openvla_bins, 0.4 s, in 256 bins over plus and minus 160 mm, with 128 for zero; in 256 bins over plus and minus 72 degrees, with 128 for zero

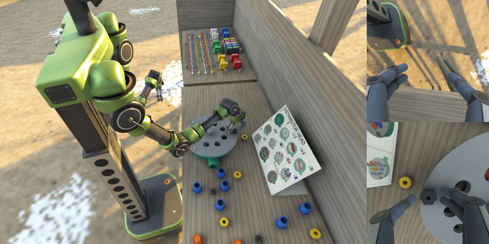R 321 49 1232, 7 69 72, -92 32 -22, 47, tips 0 -32 145, 12 32 147, -12 31 146. L -178 -202 1547, 7 69 72, -5 -71 70, 79, tips 0 49 145, 12 -47 147, -12 -48 147. Base. Camera 1888, -7 -69 -72

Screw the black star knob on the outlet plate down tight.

128 129 130 129 128 127 44 128 138 128 128 118 128 128 118 128 128 128 128 128 128 128 161 128 128 128 128 128 128 128 128 128 128 128 128
